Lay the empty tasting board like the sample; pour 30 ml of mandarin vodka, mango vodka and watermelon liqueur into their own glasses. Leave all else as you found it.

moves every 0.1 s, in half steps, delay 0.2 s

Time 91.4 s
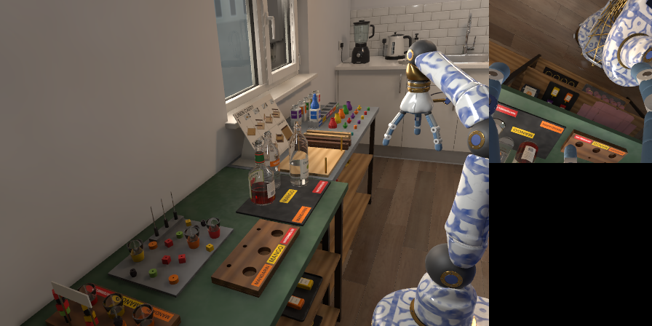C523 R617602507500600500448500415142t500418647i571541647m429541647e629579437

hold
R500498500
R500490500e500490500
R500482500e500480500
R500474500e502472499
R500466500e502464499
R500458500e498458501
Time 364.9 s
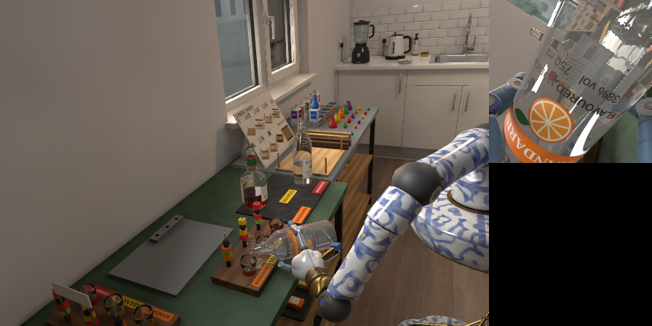C523 R520659466474500597500600500078t500442650i531527646m468528646e582594422

hold
hold
hold
hold
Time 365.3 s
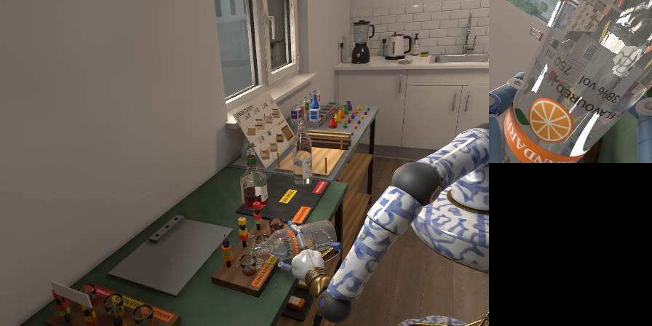C523 R520659466474500597500600500078t500442650i531527646m468528646e582594422

hold
hold
hold
hold
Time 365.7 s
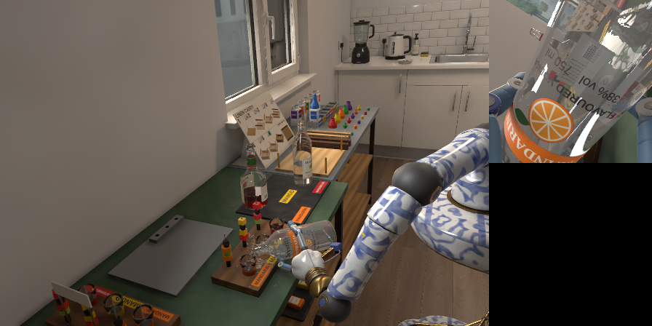C523 R520659466474500597500600500078t500442650i531527646m468528646e582594422

hold
hold
hold
hold
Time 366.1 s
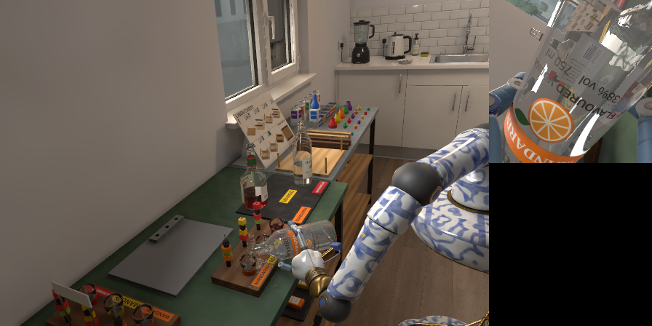C523 R520659466474500597500600500078t500442650i531527646m468528646e582594422

hold
R502502499499500503500
R502506499496500508500
R500504500
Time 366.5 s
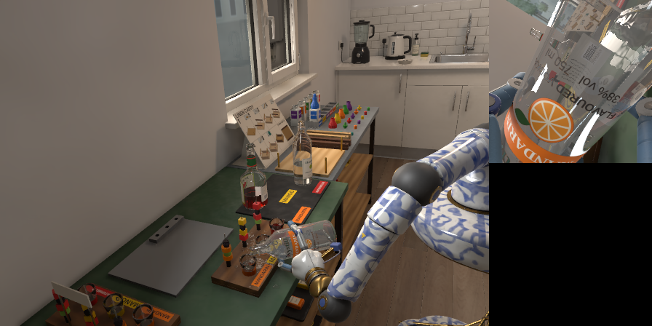C523 R520659466474500597499600500078t500442650i531527646m468528646e582594422

R501500502499500503500
R501502502499500504500
R500506500498500507500
hold
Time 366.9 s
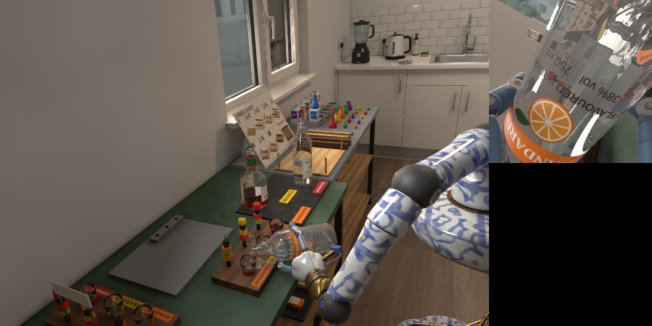C523 R520661466474500597494600499078t500442650i531527646m468528646e582596422

hold
hold
hold
hold
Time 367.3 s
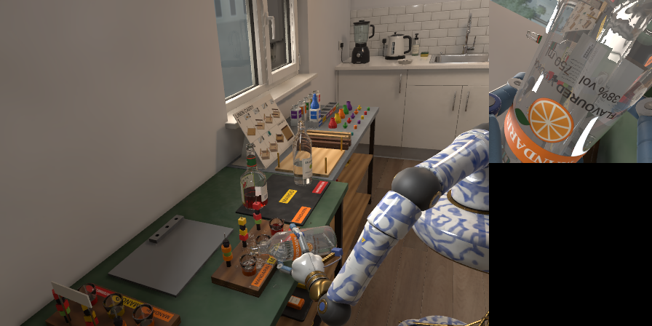C523 R520662466474500597491600498078t500442650i531527646m468528646e582597422

hold
hold
hold
hold
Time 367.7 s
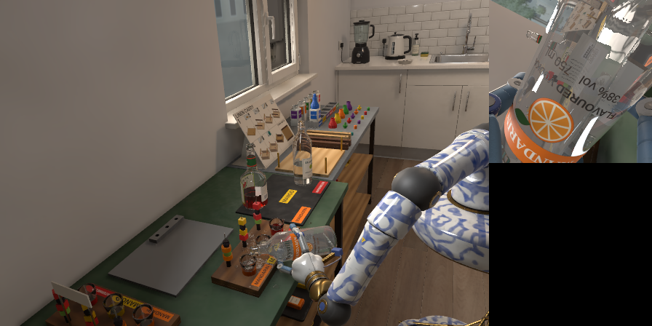C523 R520662466474500597491600498078t500442650i531527646m468528646e582597422

hold
hold
hold
hold
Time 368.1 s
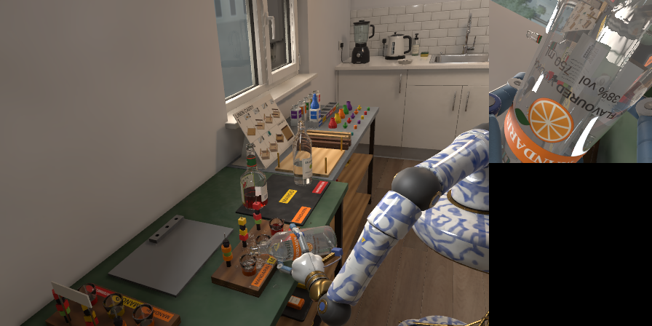C523 R520662466474500597491600498078t500442650i531527646m468528646e582597422

hold
hold
hold
hold
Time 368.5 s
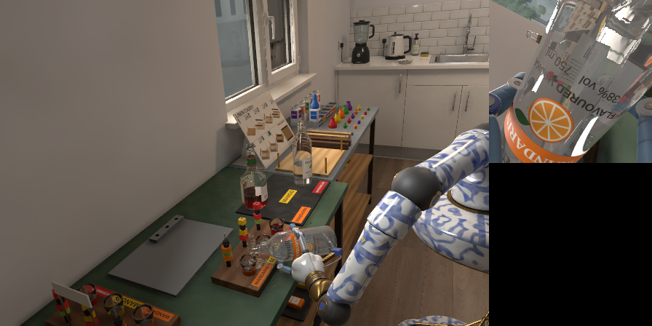C523 R520662466474500597491600498078t500442650i531527646m468528646e582597422

hold
hold
hold
hold
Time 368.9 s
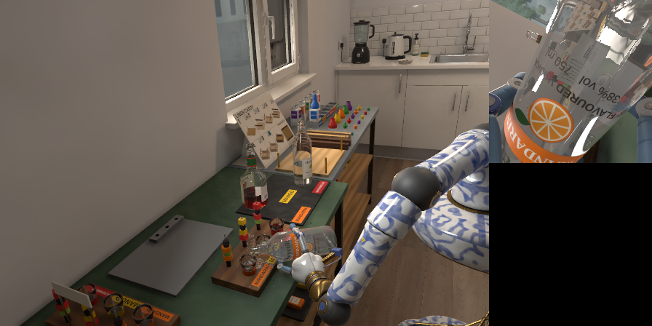C523 R520662466474500597491600498078t500442650i531527646m468528646e582597422

hold
R503490514496500514500
R506484530493500528500
R509480537492500532500
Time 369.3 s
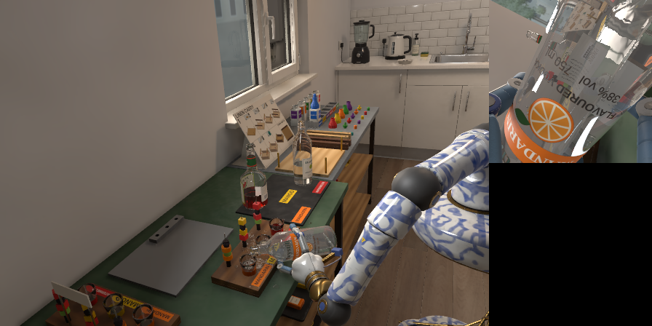C523 R520662466474500597490599498078t500442650i531527646m468528646e582597422

R507480538492500532500
R506478542490498533500
R508476552490496531500
R506472572487494530500
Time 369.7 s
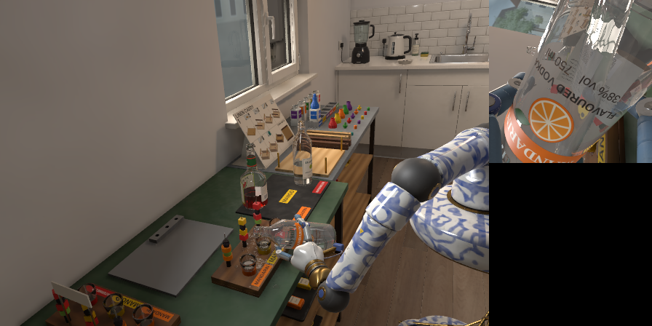C523 R521658474474499597465593492078t500442650i531527646m468528646e582592423

R505468587485492531500
R504466596486490528500e494448525
R503468601486490526500e492454530
R500472604486490526500e492464530
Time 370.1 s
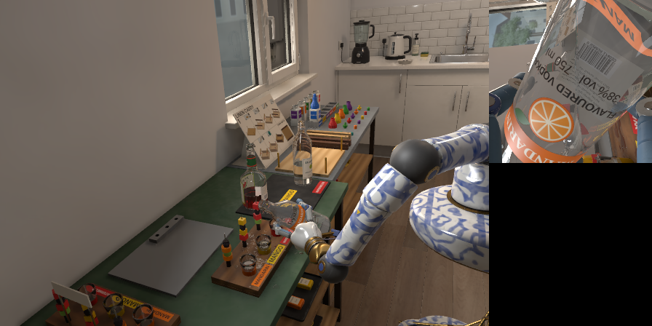C523 R522653491469502595443580480078t500442650i531527646m468528646e582582425

R497474601486488526500e490476531
R496478603486488526500e487484534
R495480601486488526500e483492538
R493482602486488526500e480500545
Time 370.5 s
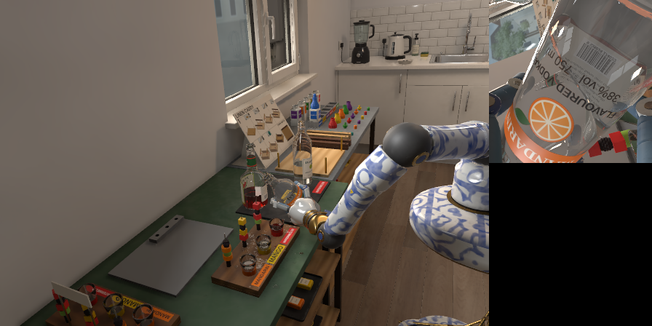C523 R520648514460504592430563467078t500442650i532527646m468528646e580575432

R491486603487490524500
R490488605487490524500
R487490604488488525500
R485490603488488525500
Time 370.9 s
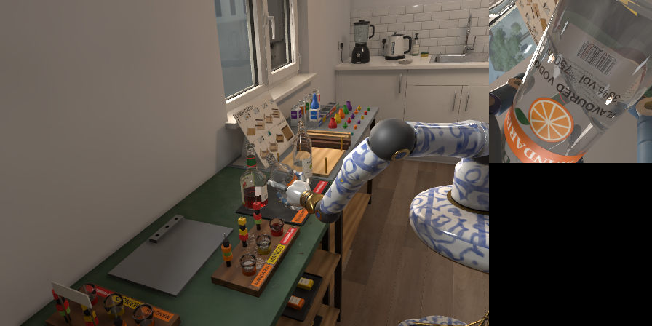C523 R518645536453505588421543455078t500442650i532527646m469528646e575575441

R482492601487488524500
R482492600487488524500
R480492594489488523500
R477492586490490520500
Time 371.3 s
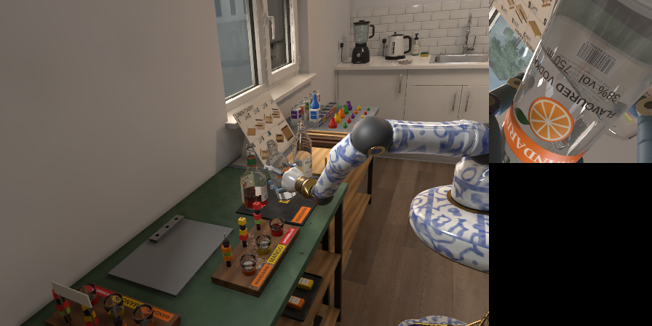C523 R514644559445504583419521445078t500442650i532527646m469528646e570578458

R476494576491492518500e497522571
R477494574494492513500e500524561
R475494568496494508500
R479500554
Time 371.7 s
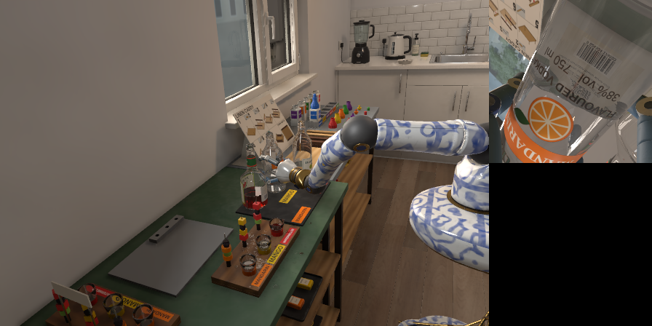C523 R509644577440501580420503440078t500442650i532527646m469528646e568582476

R485508537
R491516516
R495518504
R499510498
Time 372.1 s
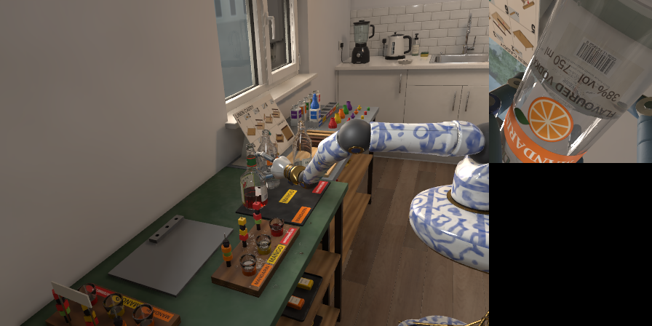C523 R505646588438500579421500438078t500442650i532527646m469528646e569588486

R499500498
hold
hold
Rt500504499i504502500m496502500
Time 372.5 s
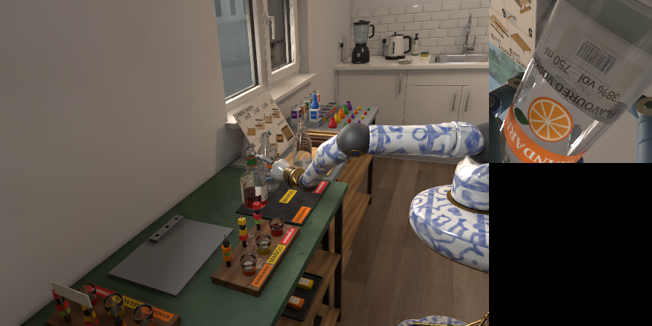C523 R505649589438500579421501438078t500442650i532527646m469528646e569591487

Rt500482497i506504500m494504500
Rt500480496i508505500m491504500
Rt500476493i508503500m491502500
R500504500498500501500t500483494i502498500m498498500
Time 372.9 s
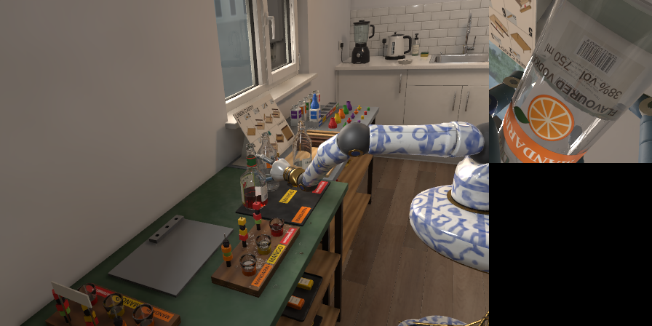C523 R504648589438500579421501438090t500432648i536529646m466530646e569591488

R500504500t500492498i499494501m501494501
Ri498493501m502493501
Rt500498501i499495501m500494501
Rt500496499i499495500
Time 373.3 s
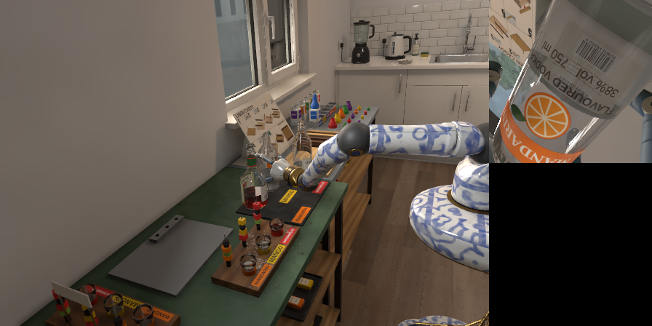C523 R504648589438500579421500438106t500413643i539527646m461528646e569591488

Rt500494498i499493500m500496500
Rt500494497i498492499m501495499
Rt500496498i498492499m501495499
hold
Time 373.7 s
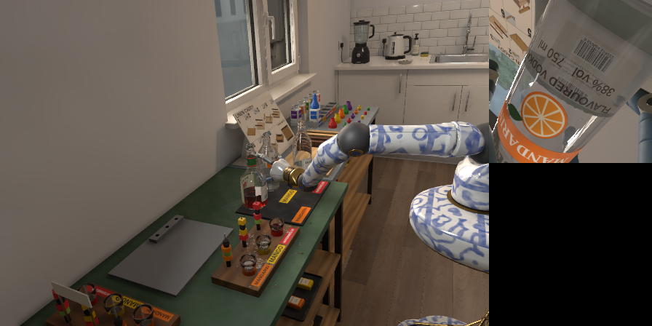C523 R504648588438500579421500438106t500408642i539523647m461523647e569591488

R497496497i498497500m501499500
R490492491i499500500m501503501
R500492477i499505500m501504501
R517496464i501505500m500503500
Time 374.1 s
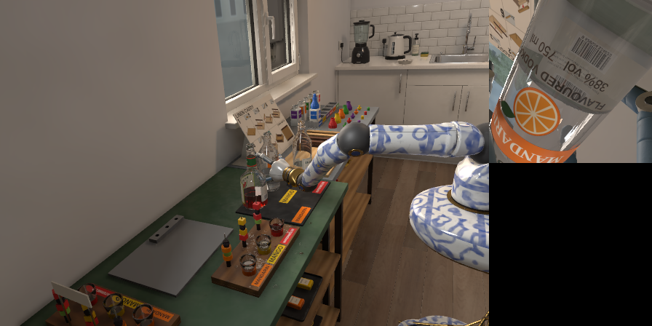C523 R504648588438500579421500438104t500405640i538518646m462520646e569591487

R534496450t500501500i502503500m499500500
R545496436t500501501
R552492425i501500500e498472439
R556492419
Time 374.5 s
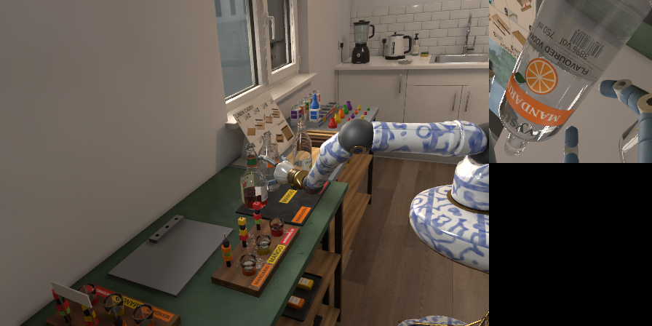C523 R509647579438501578422500438106t500406641i538523646m462523647e568586482

R556484423
R552474435
R545466448
R539464459
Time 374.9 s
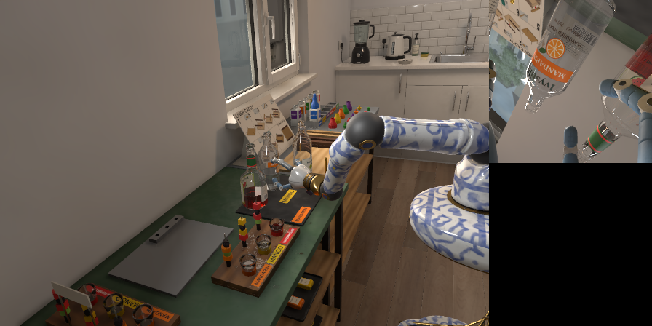C523 R521644562438501578422500438106t500406641i539523646m461522647e569578468

R531468468
R524476472e510480475
R515486482e505492479
Re502500493
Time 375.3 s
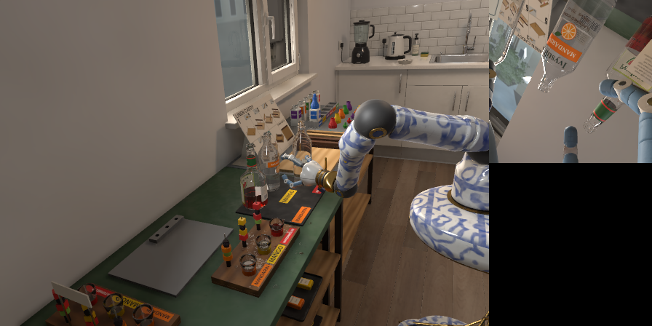C523 R529637553438501578422500438106t500406641i539523646m461522647e572569461

hold
hold
hold
hold
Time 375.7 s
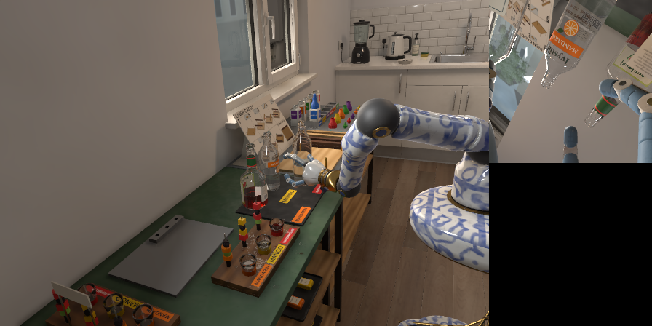C523 R530636552438500578422500438106t500406641i539523646m461522647e573567459

hold
hold
hold
hold
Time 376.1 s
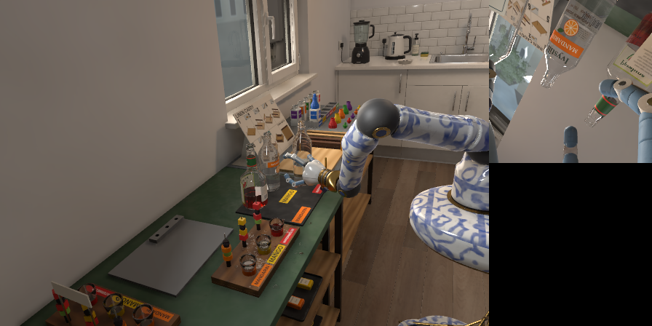C523 R530636552438500578422500438106t500406641i539523646m461522647e573567459

hold
hold
hold
hold
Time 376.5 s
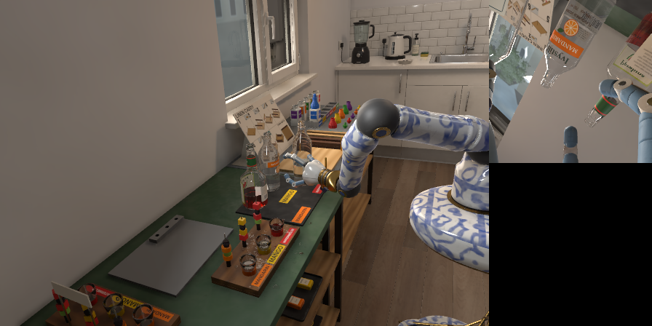C523 R530636552438500578422500438106t500406641i539523646m461522647e573567459

hold
hold
hold
hold
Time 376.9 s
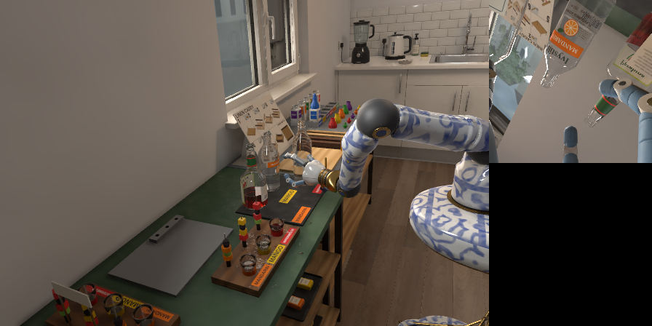C523 R530636552438500578422500438106t500406641i539523646m461522647e573567459

done
